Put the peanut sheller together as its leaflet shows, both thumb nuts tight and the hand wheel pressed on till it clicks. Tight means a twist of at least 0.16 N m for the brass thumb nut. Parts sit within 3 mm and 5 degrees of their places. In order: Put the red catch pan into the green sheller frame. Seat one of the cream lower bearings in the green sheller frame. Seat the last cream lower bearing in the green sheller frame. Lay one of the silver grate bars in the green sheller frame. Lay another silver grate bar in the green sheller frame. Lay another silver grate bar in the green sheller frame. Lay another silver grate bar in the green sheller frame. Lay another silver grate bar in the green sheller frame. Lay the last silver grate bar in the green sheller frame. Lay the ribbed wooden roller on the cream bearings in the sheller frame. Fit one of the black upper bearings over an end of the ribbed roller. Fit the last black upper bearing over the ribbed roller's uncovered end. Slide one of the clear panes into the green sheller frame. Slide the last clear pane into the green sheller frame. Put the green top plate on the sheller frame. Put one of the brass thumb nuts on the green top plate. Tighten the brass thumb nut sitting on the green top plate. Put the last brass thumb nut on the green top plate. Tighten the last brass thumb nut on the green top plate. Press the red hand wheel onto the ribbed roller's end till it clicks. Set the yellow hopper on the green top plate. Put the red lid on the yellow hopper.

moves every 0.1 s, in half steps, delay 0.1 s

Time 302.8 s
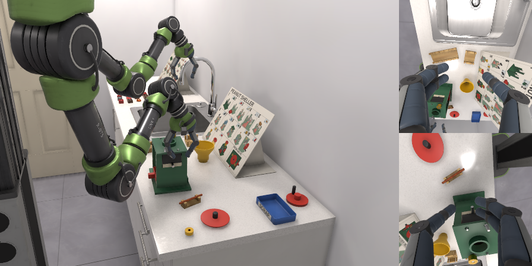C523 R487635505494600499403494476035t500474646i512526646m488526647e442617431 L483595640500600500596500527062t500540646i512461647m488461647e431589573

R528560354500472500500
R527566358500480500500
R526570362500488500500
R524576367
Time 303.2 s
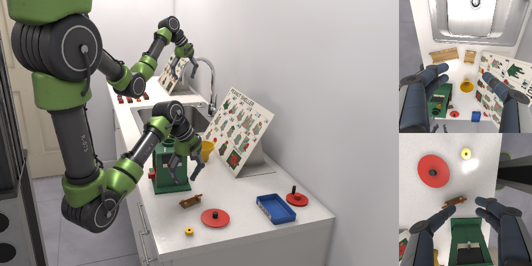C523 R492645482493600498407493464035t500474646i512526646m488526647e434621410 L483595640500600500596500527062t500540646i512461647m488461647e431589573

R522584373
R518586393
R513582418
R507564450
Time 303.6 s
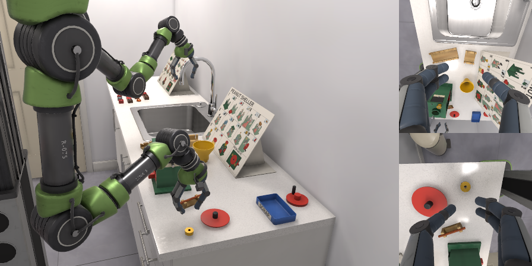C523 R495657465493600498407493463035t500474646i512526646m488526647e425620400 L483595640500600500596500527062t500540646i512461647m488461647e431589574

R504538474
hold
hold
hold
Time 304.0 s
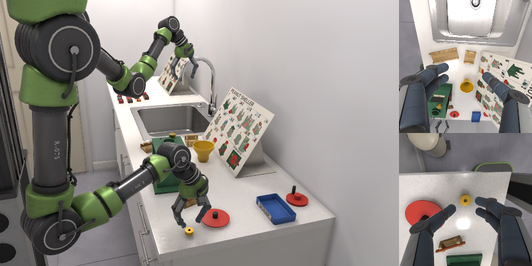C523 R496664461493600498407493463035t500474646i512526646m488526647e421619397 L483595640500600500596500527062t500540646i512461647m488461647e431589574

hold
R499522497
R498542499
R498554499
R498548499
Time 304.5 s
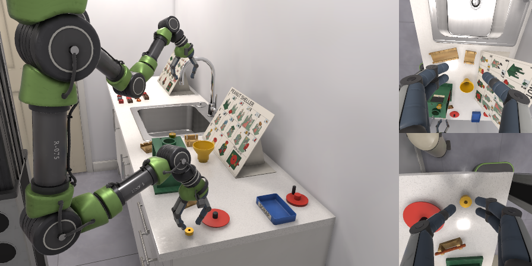C523 R496667461493600498407493463035t500474646i512526646m488526647e421619396 L483595640500600500596500527062t500540646i512461647m488461647e431589574

R499532497
R499516497501498498500
hold
hold
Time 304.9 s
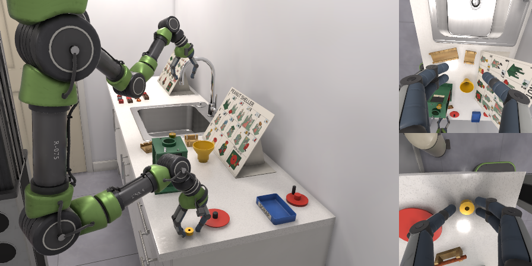C523 R496673461494600498407493463035t500474646i512526646m488526647e420619396 L483595640500600500596500527062t500540646i512461647m488461647e431589574

R497502497500500500500
hold
Rt500505500i500495500m500494499
hold
R497500497t500505500m500494500
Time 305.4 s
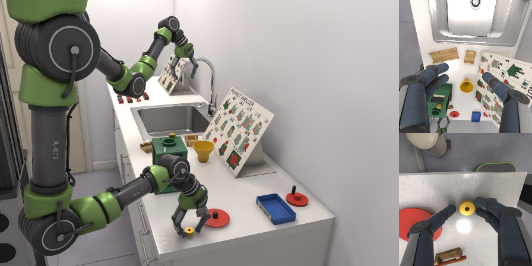C523 R496673461494600498408494462031t500475646i512524646m488524647e420619396 L483595640500600500596500527062t500540646i512461647m488461647e431589574

Rt500505500i500495500m500495500
Rt500505500i500495500m500495500
Rt500505500m500495500
Rt500501500i500499500m500499500
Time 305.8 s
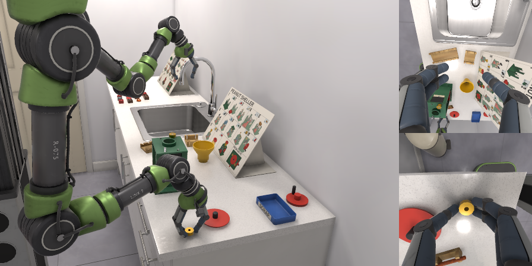C523 R495673461494600497408493462022t500480646i512519647m488518647e420619396 L483595640500600500596500527062t500540646i512461647m488461647e431589574

Rt500508497i500494498m500494498
Rt500516493i500488496m500488495
Rt500522490i500484494m500484493
R497488501500498500500t500520491
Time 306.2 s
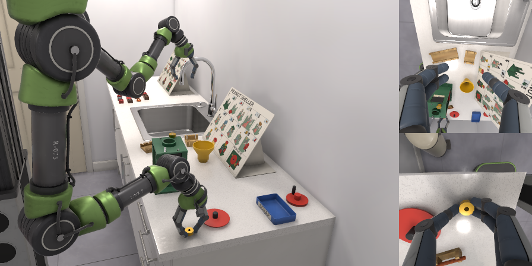C523 R495673461494600497408493462017t500483645i512517646m488517646e420619396 L483595640500600500596500527062t500540646i512461647m488461647e431589574

R495466509500494500500i500484494m500483494
R487438529500486500500
R477416556500478500500
R466402582500474500500
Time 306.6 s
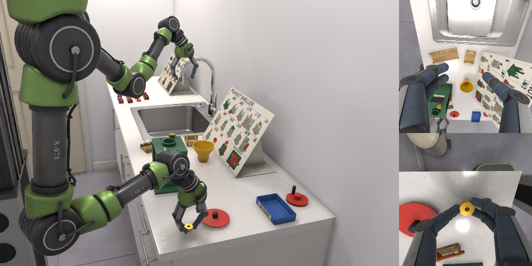C523 R495669463494600497409493460016t500484644i512517646m488517646e421619396 L483595640500600500596500527062t500540646i512461647m488461647e431589574

R461396599500472500500
R458398608499472502500
R455398612499472502500
R454402616499474502500
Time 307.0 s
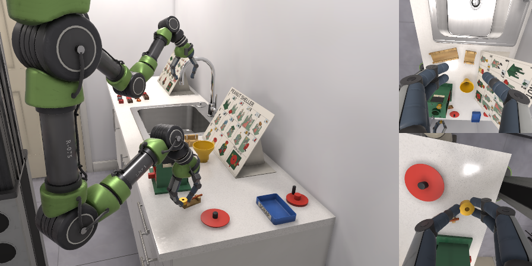C523 R488651480495600496417493445016t500484644i512517646m488517647e431621406 L483595640500600500596500527062t500540646i512461647m488461647e431589574

R451402617499474502500
R451408619499472502500
R450410621501472503500
R450420623501470503500
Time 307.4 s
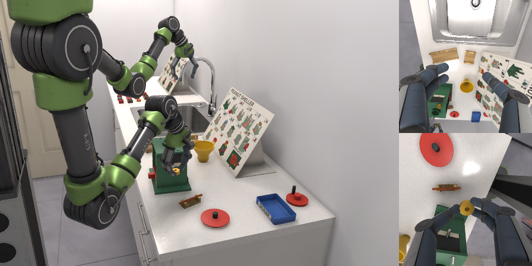C523 R481636500495600494427492433016t500484644i512517646m488517647e440619424 L483595640500600500596500527062t500540646i512461647m488461647e431589573

R451430625501468503500
R455454612499468502500
R463488587499470502500
R475510555502478501500
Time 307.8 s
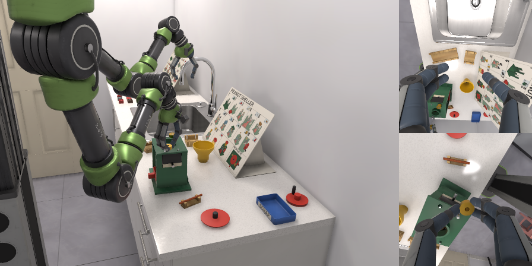C523 R474626518495600493438492422016t500484644i512517646m488517647e443615438 L483595640500600500596500527062t500540646i512461647m488461647e431589573

R485514527502486501500
hold
R498500499
hold
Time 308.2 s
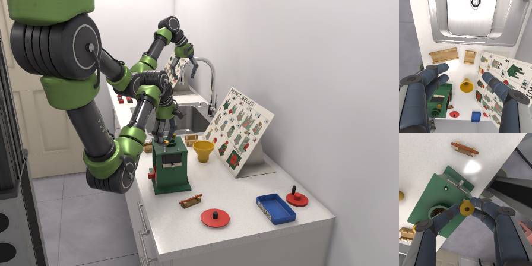C523 R471627525496600492447491416016t500484644i512517646m488517647e443613443 L483595640500600500596500527062t500540646i512461647m488461647e431589573

hold
hold
Rt500518492m500483492
R501500498
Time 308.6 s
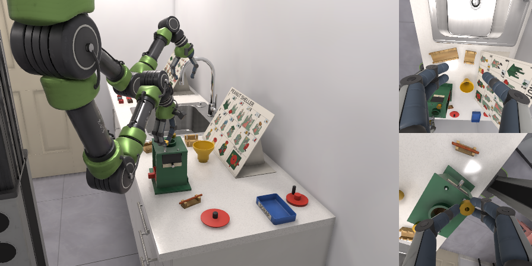C523 R471627525496600493447491416016t500484644i512517646m488517647e443613443 L483595640500600500596500527062t500540646i512461647m488461647e431589573

R501504498
R502510501
R500512500
R501512498
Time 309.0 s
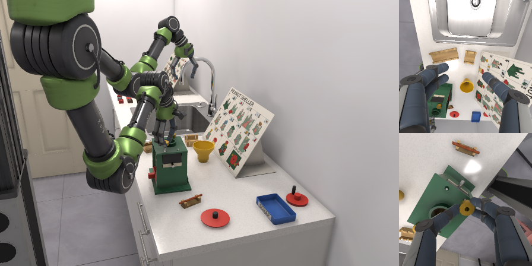C523 R471628526496600493447491416016t500483644i512517646m488516646e443613442 L483595640500600500596500527062t500540646i512461647m488461647e431589573

R499512497
R499510496
R497510497
R499512497
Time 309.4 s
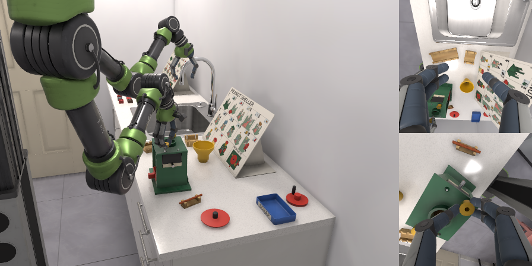C523 R471630526496600493447491416016t500483644i512517646m488517646e442614442 L483595640500600500596500527062t500540646i512461647m488461647e431589573

hold
hold
hold
R499502497
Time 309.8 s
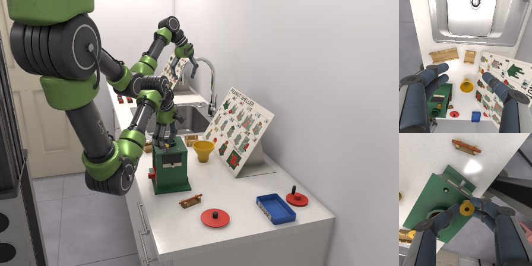C523 R471632526496600493447491416016t500484644i512517646m488517646e442614441 L483595640500600500596500527062t500540646i512461647m488461647e431589573

R499506497
R499508497
R499506497
R501502498502502501500
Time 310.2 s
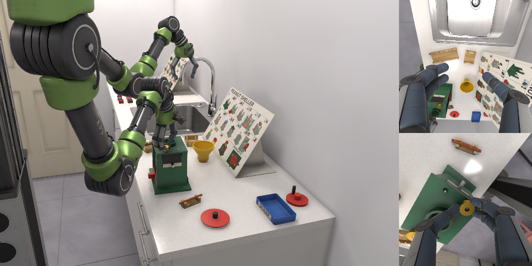C523 R471633526496600493447491416016t500484644i512517646m488517646e442614441 L483595640500600500596500527062t500540646i512461647m488461647e431589573

R501502498500508500500t500517493i500483493m500483494
R501502496500532500500
R501502496500556500500
R501502496500576500500
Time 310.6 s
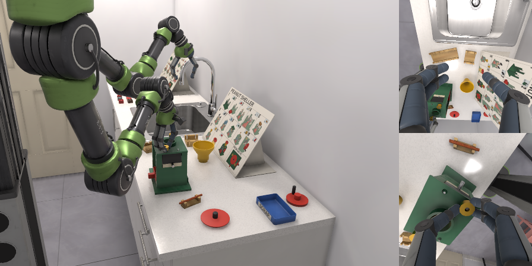C523 R471633526495600493439491421016t500484644i512517646m488517646e442614441 L483595640500600500596500527062t500540646i512461647m488461647e431589573

R501502496500586500500
R501502496500592500500
R502502494500594500500
R501502496501594498500
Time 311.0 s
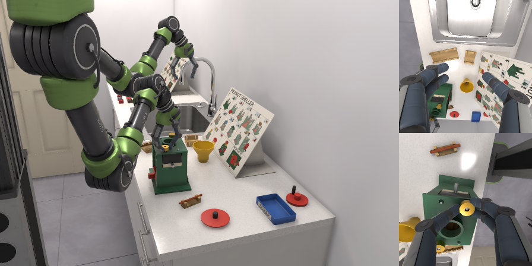C523 R471633525491600497407491464016t500484644i512517646m488517646e441613445 L483595640500600500596500527062t500540646i512461647m488461647e431589573

R499502496501588498500
R499502496501564498500
hold
R501502498
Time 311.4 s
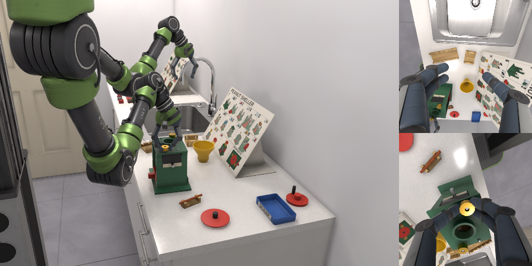C523 R471633525491600501400491502016t500484644i512517646m488517646e441611448 L483595640500600500596500527062t500540646i512461647m488461647e431589573

hold
hold
R501502498498502499500t500513495i500487495m500487495
Rt500504499i500496499m500495499
Rt500499500i500501500m500501500
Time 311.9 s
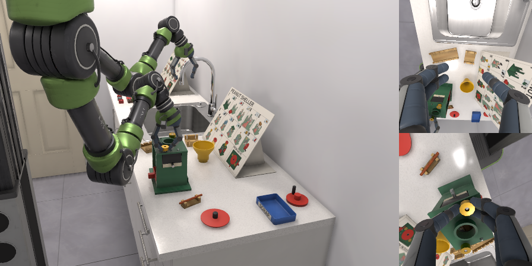C523 R471633525492600501400492504017t500483644i512517646m488517646e441611448 L483595640500600500596500527062t500540646i512461647m488461647e431589573

Rt500498500i500502500m500502500
R501500498t500497500i500503500m500503500
R499496497500498500500t500496500i500503500m500504500
R497492497502482494500t500494500i500505500m500506500
